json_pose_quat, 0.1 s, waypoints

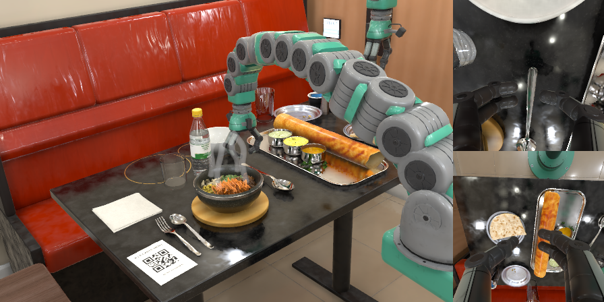R 606 -174 292, 0 0 -100, -20 98 0, 30, tips 0 -24 145, 12 23 147, -12 23 147. L 780 222 43, -6 3 -100, 1 -100 -4, 30, tips 0 24 129, 12 -23 130, -12 -23 130. Camera -463 977 711, 80 -44 -41, -51 -86 -7
{"right": {"position": [0.606, -0.174, 0.292], "rotation": [0.000, -0.100, 0.995, 0.000], "gripper": 0.030, "thumb": [0.000, -0.024, 0.145], "index": [0.012, 0.023, 0.147], "middle": [-0.012, 0.023, 0.147]}, "left": {"position": [0.780, 0.222, 0.043], "rotation": [0.018, -0.999, -0.007, 0.029], "gripper": 0.030, "thumb": [0.000, 0.024, 0.129], "index": [0.012, -0.023, 0.130], "middle": [-0.012, -0.023, 0.130]}}

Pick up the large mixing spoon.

{"right": {"index": [0.012, 0.023, 0.146], "middle": [-0.012, 0.023, 0.146]}, "left": {"position": [0.779, 0.223, 0.037], "rotation": [0.016, -0.999, -0.011, 0.027], "gripper": 0.031, "thumb": [0.000, 0.024, 0.130], "index": [0.012, -0.023, 0.131], "middle": [-0.012, -0.023, 0.131]}}
